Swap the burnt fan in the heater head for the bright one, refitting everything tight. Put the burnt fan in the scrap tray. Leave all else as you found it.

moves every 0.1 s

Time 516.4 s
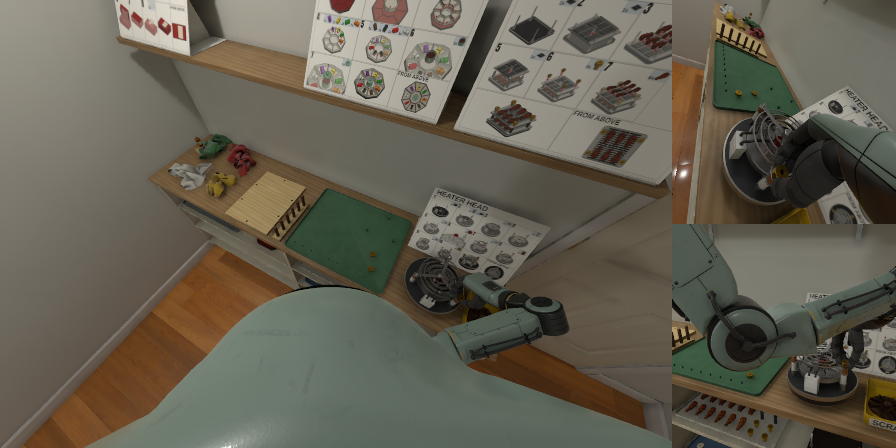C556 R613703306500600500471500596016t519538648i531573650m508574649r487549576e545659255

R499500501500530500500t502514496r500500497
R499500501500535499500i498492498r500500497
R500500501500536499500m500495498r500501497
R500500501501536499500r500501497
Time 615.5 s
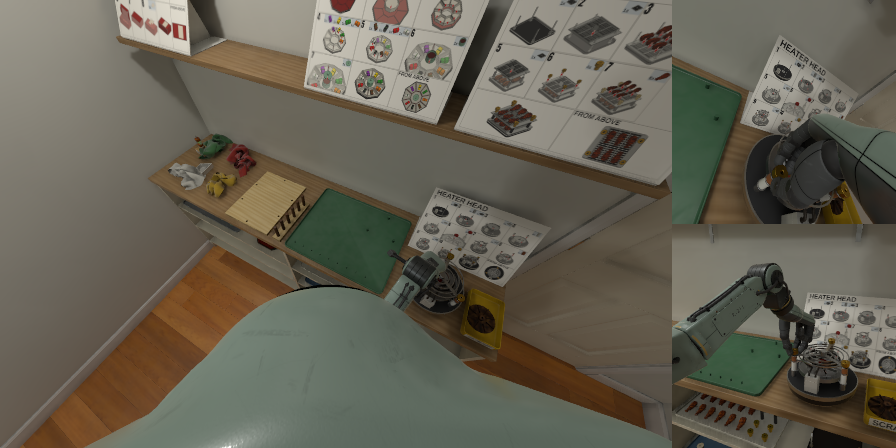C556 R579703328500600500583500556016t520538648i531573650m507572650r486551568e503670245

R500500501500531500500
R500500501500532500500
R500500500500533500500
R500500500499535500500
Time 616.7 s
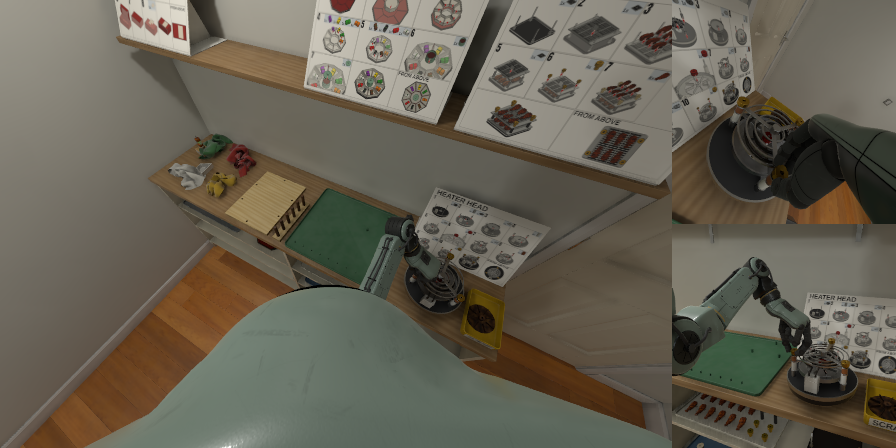C556 R579703329500600500586500449016t519537648i531572650m507572650r486551568e513666266

Rt501506498i499497499m501497499
Rt500503500i500499500m500499500
R500500500500499500500t500501500i500500499m499500500
R500500500500491500500t499500500i500501500
R500501500500482500500t500500499m500501500
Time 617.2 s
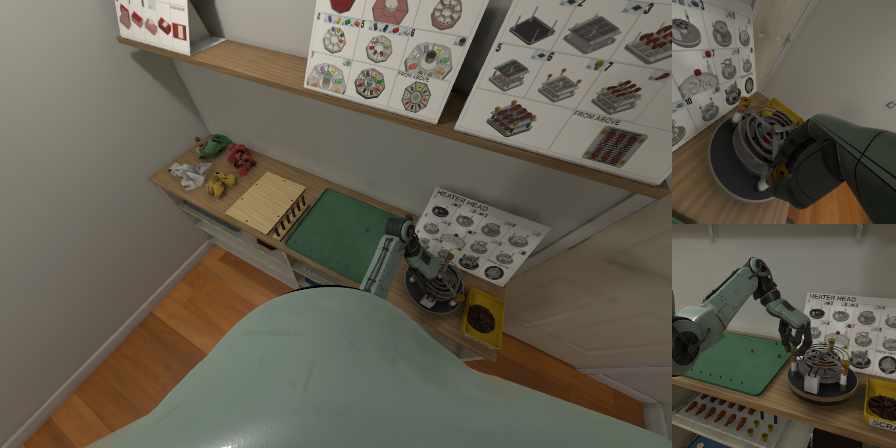C556 R579703328500600500589500454018t519536649i531573649m507573650r486551568e512667264

R500500499500472500500t500499500i500501500m500501500
R500500500500464500500t500498500i500502500m500503500
R500500500500462499500t500494500i500506500m500508500r500499502
R500500499501463499500t500494500m501508500r500499506
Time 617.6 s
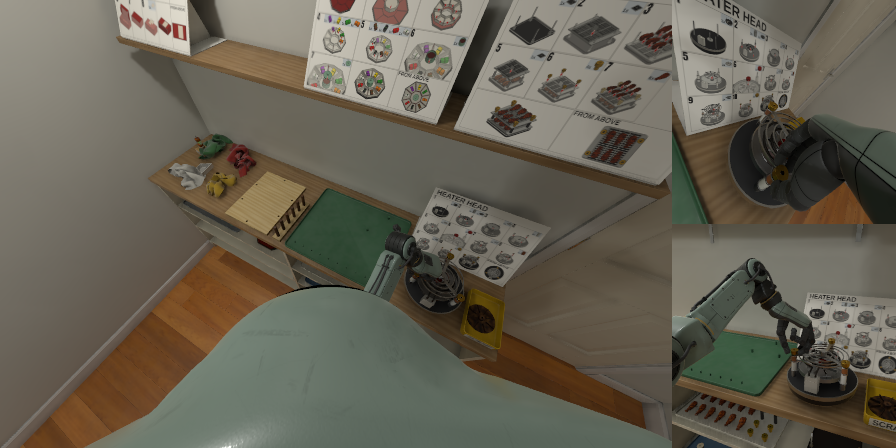C556 R579703329500600499600500502024t519533649i531576650m507577650r486551568e507669253

R500500499501465500500t501497500i500504500m501505500r500497508
R500500500501467500500t501501500r500498508
R500500500501468500500m500499500r500499506
R500500500501469500500
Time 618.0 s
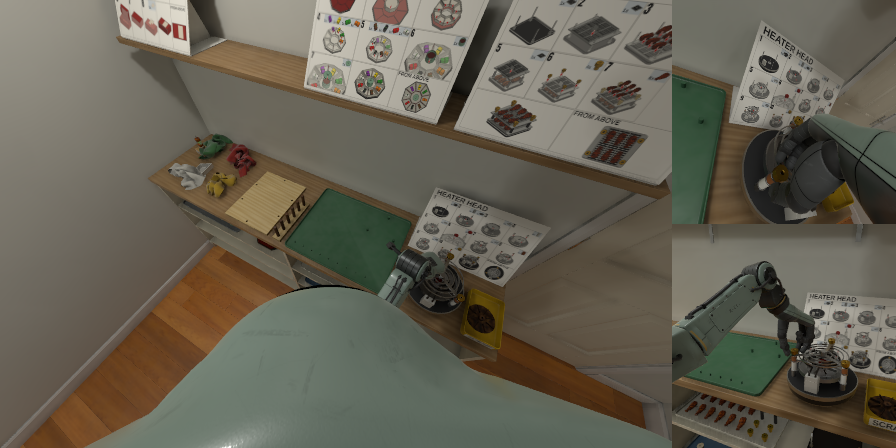C556 R579703329500600499586500551031t519531648i531580650m508581650r487548578e503670245

R500500499501470500500
R500500499501470500500r500500501
R500500500500470500500
R501500500500469500500
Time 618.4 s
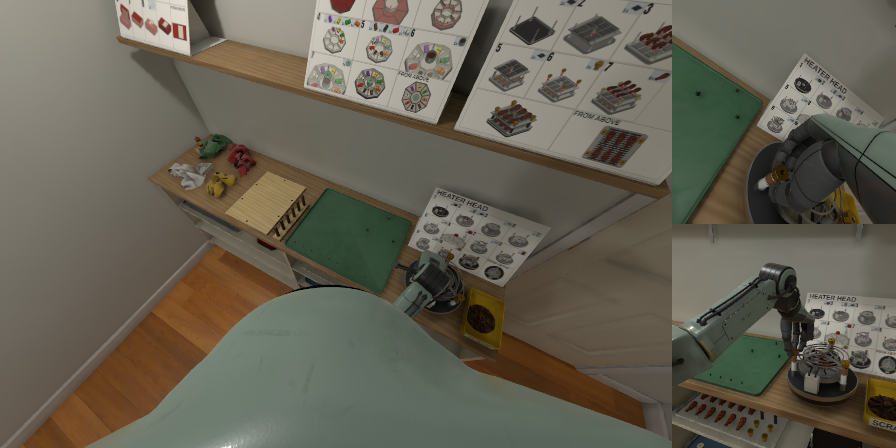C556 R579703328501600500554500584030t520531648i531580650m508581650r487548580e505670246

R501500500500468501500
R500500500500467501500
R500500500500465501500
R500500500500462501500
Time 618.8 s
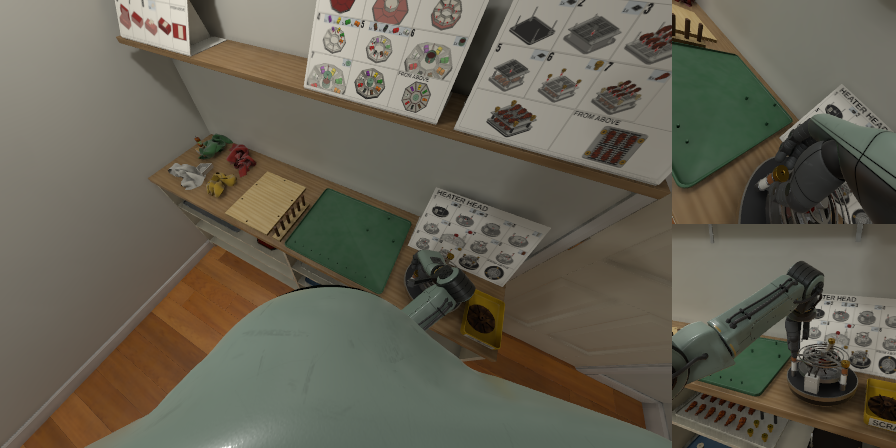C556 R579703328500600500506500600030t520531648i531580650m508581650r487548580e513669251

R501500500500460500500
R501500500499460500500
R500499500499465501500
R500499500499471501500
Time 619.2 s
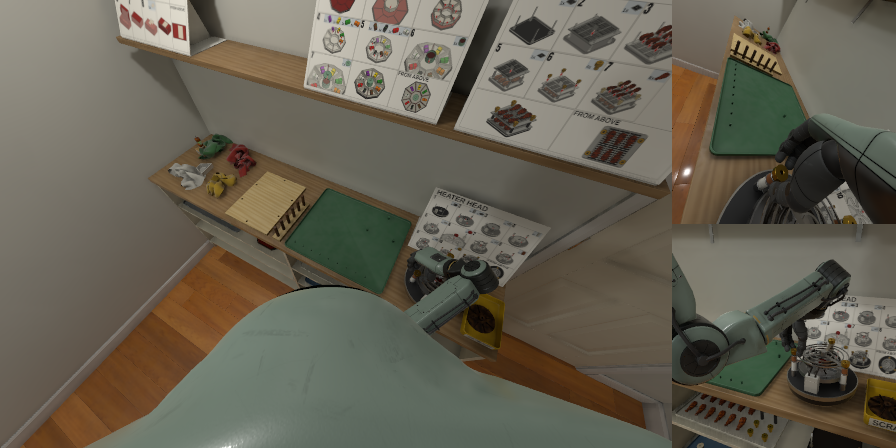C556 R579703328501600501451500587030t520531648i531580650m508581650r487548580e527665259

R500499500499481501500
R499499500499492501500
hold
hold
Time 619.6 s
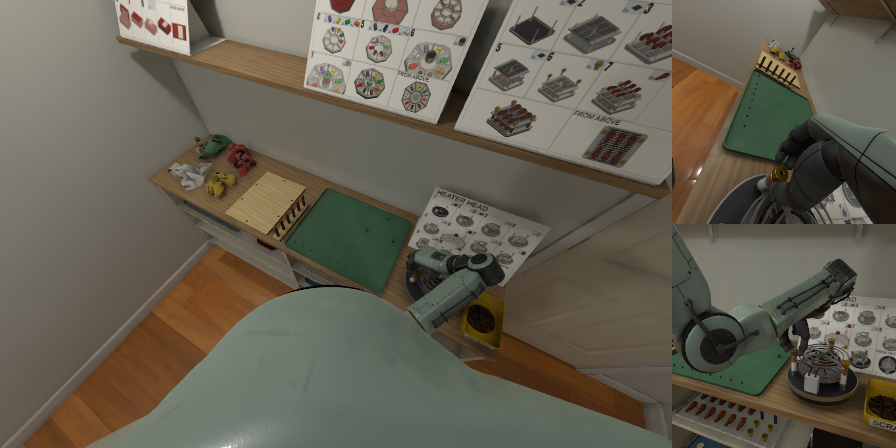C556 R579703328500600500436500577030t520531648i531580650m508581650r487548580e532663262

Ri500501500
Rt500503500i500497500m500496500
Rt500504500i500496500m500495500
R500500500500501500500t500504500m500495500
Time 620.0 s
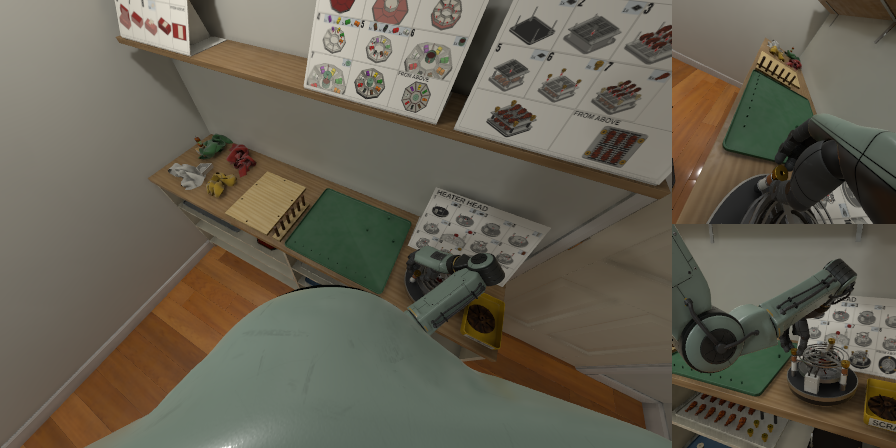C556 R579703328500600500437500577024t520534649i531577650m508577650r487548580e532663263

Rt500504500i500496500m500495500
Rt500499500i500496500m500495500
Ri500496500m500495500
R500501500500501500500i499496500m500500499
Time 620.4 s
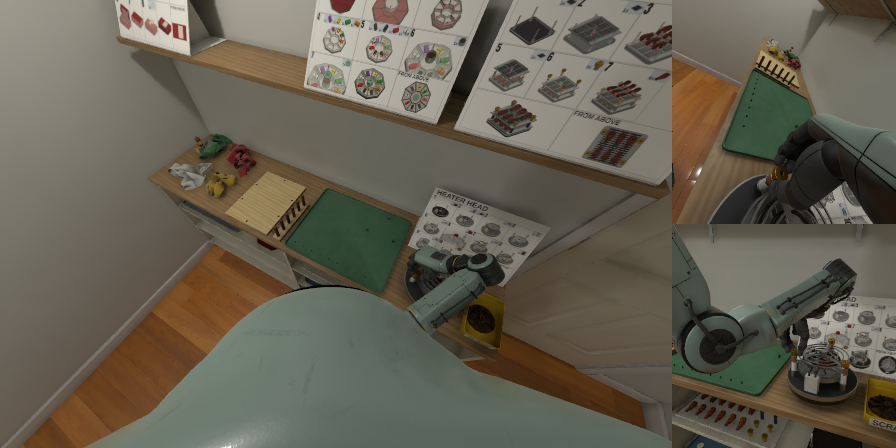C556 R579703329500600500437500578021t520533649i531573650m508573651r487548580e532663262

R500501500500503500500i499496500m500501499
R500500499500511500500t500501500i499500500m500498499
R500500499500520500500t500506499i500498499m500495499r500500499
R500500499500529500500t501510498i499497499m500493499r500500496
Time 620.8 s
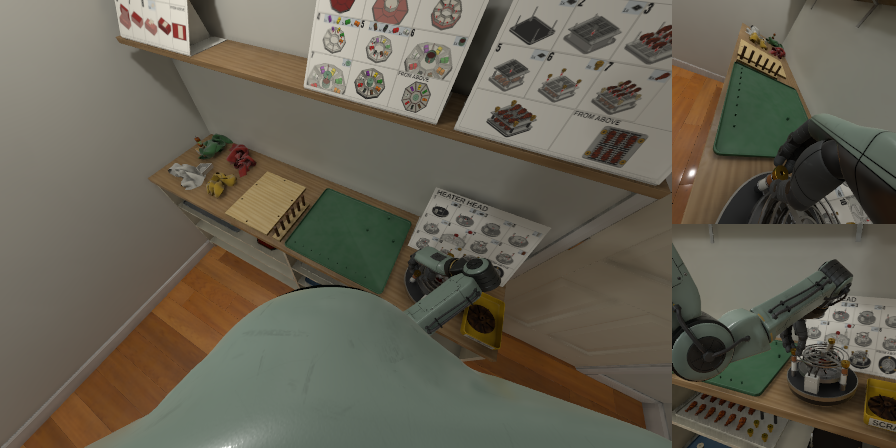C556 R579703329500600500456500590018t519535648i531572650m508573650r487548579e528665260

R500500499500536500500t501512497i499495498m500492497
R500500499500540499500t502512497i499495498m499492497r500500496
R500500499500540499500i499494498m499492496r500500497
R500500499500537499500r500500497
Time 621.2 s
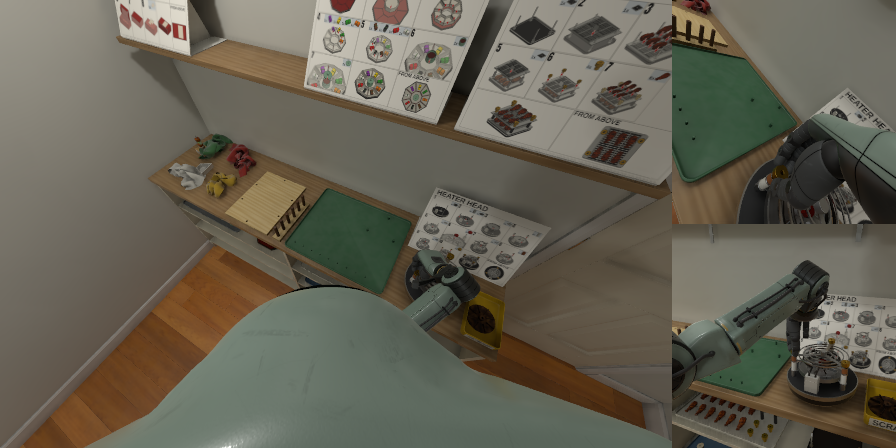C556 R579703328499600500513501599016t519537648i531572650m508572650r487549574e514668252

R500500500501535499500r500501497
R500500500501534499500t501511497m500493497r500501497
R499500500500532499500
R499500500500530499500r500501497
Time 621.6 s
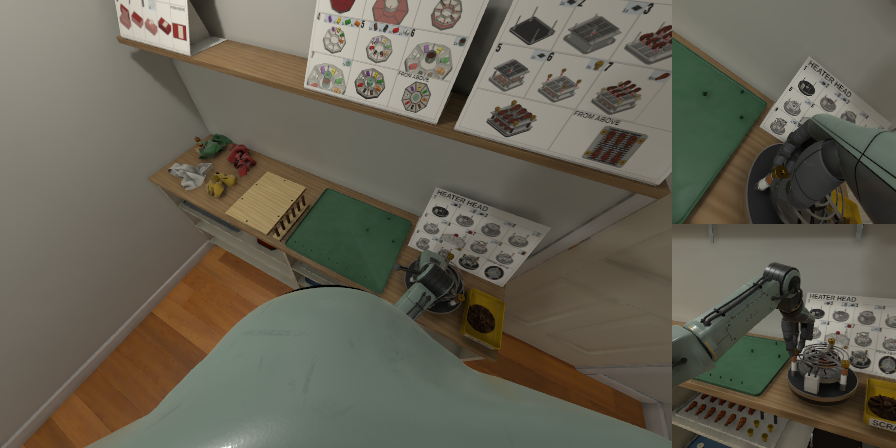C556 R579703329500600500559500581016t519537648i531572650m508572649r487550571e505670246

R500500500500530500500
R500500500500531500500
R500500500500531499500r500501498
R500500500500531499500
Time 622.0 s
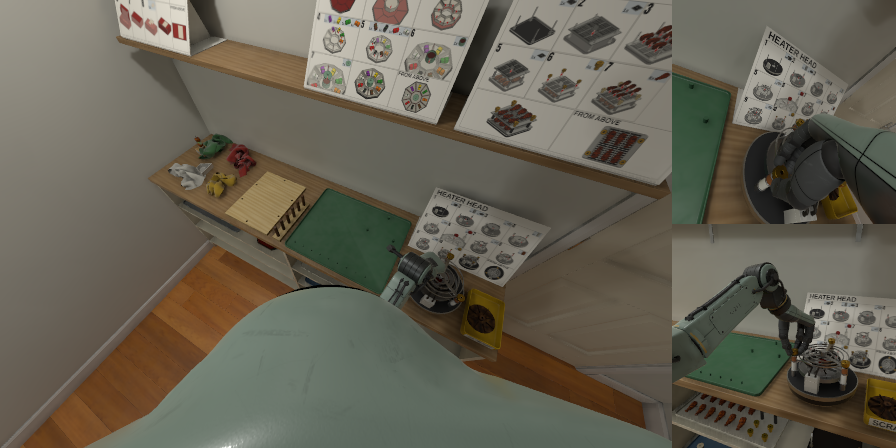C556 R579703328500600500589499545016t519537648i531572650m508572649r486551568e503670245

R500500500500531500500
R500500500499533501500
R500500500499535501500
R500500500500537500500
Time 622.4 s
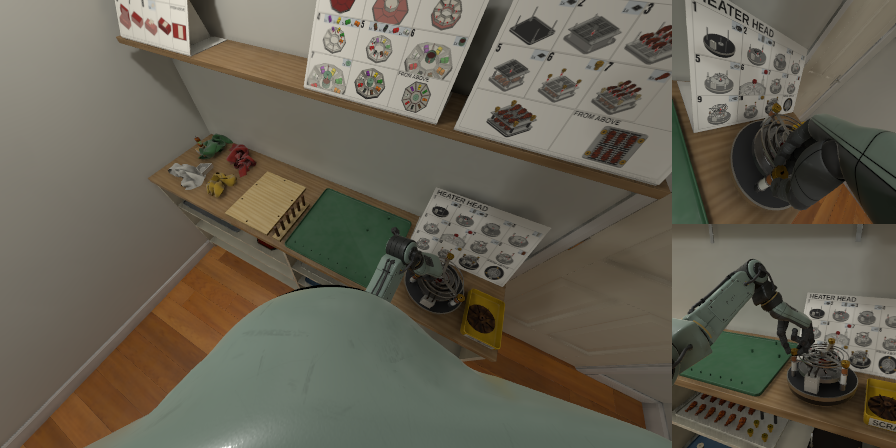C556 R579703328500600500600500495016t519537648i531572650m508571649r486551567e507669252

R500500500500538500500
R500500500499534500500
R500500500499527501500
R500500500499516501500
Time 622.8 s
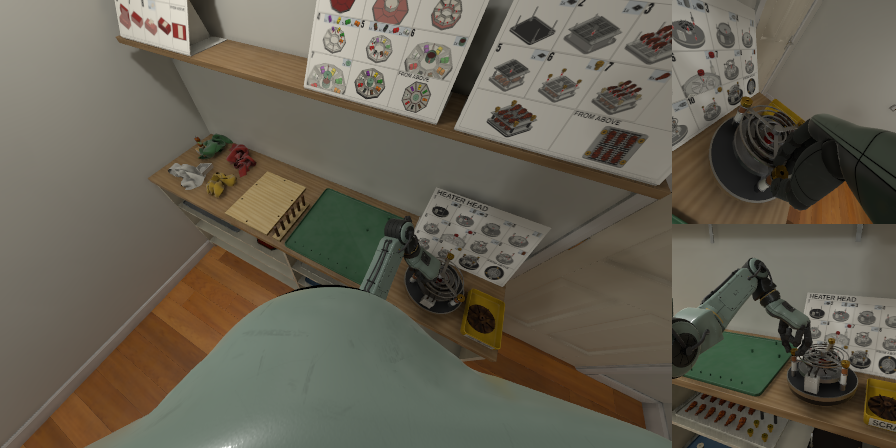C556 R579703328500600500587500451016t519537648i531572650m508571649r486551567e512667264

hold
hold
Rt502510497m500495498
R500500500500498500500t501504499i500498499m500498499
